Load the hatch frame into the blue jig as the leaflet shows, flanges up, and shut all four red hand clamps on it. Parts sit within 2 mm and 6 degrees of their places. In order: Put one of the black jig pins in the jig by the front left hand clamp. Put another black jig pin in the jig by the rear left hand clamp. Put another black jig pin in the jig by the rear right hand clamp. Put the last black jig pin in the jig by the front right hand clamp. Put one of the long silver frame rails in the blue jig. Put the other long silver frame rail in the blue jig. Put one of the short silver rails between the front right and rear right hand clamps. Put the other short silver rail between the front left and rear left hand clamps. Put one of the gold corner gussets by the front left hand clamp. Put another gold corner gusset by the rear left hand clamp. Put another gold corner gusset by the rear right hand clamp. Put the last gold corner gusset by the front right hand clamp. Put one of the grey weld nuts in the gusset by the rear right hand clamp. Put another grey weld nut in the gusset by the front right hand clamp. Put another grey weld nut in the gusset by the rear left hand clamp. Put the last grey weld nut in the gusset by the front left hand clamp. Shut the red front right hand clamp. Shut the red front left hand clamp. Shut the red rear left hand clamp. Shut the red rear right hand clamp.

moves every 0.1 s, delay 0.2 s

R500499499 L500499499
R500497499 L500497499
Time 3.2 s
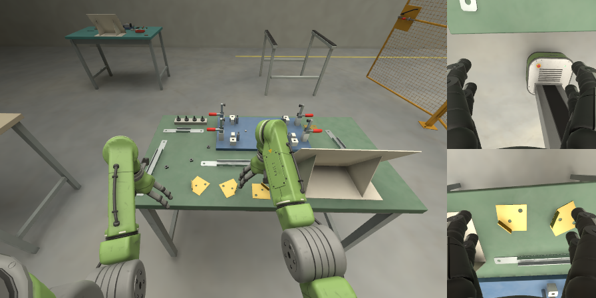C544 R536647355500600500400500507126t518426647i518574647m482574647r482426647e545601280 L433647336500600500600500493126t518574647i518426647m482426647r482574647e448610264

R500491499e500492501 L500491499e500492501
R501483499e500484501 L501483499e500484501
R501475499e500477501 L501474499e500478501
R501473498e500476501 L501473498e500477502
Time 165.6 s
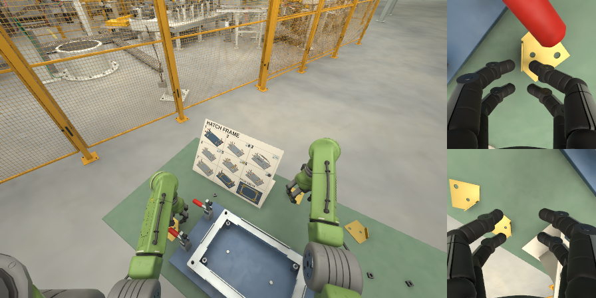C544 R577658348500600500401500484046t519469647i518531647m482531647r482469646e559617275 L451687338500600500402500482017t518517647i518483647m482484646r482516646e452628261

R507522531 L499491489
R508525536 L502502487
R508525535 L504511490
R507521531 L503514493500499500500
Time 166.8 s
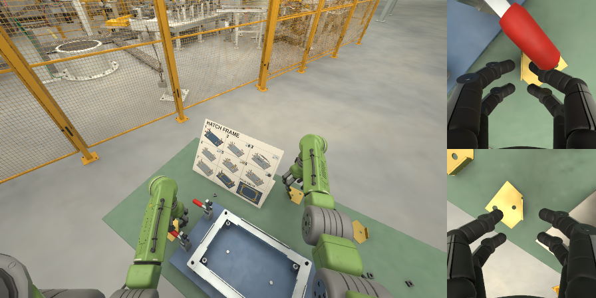C544 R583676372500600499401500484046t519469647i518531647m482531647r482469646e565614297 L451687333500600500402500481017t518517647i518483647m482484646r482516646e452628256

L500513500
L499517500
L499515500500499500500
L500512499
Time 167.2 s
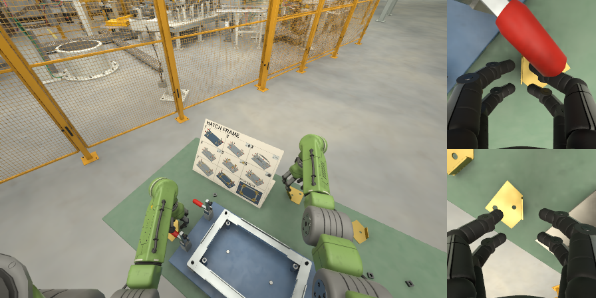C544 R583676372500600500401500484046t519469647i518531647m482531647r482469646e565614297 L451690334500600500402500481017t518517647i518483647m482484646r482516646e452629256

L500507499
L500503498
hold
hold
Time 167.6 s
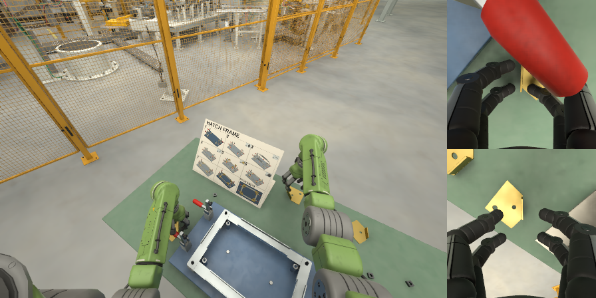C544 R583676372500600500401500484046t519469647i518531647m482531647r482469646e565614297 L451695334500600500402500481017t518517647i518483647m482484646r482516646e452630256

Lt500495500i500505500m500504500r500496500
hold
Lt500495500i500505500m500505500r500496500
Lt500495500i500505500m500505500r500496500
Lt500495500i500505500m500505500r500496500
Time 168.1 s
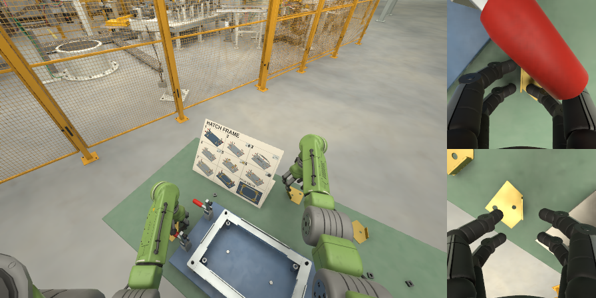C544 R583676372500600500401500484046t519469647i518531647m482531647r482469646e565614297 L451695334500600500402500481010t518513647i518487647m482486646r482514646e452630256

Lt500495500i500505500m500505500r500496500
Lt500499500i500505500m500505500r500496500
Li500501500m500500499r500496501
Lt500498499i500503499m500502499r500499500
